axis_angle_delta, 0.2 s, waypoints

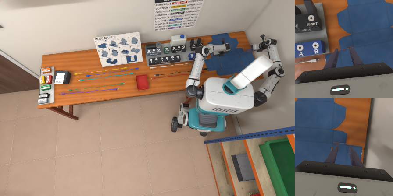R 678 -375 857, 30 18 -94, 26 -96 -10, 45. L 590 -42 857, 35 -1 -94, 26 -96 11, 45. Base. Camera -411 507 2217, 32 5 -95, 13 -99 0

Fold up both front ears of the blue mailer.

right position: -0.6 -0.1 -0.1; rotation: 0.30 -0.88 -0.37 0.1
left position: -0.7 -0.2 0.0; rotation: -0.49 0.66 0.57 0.2
base: 0.0 0.0 0.0
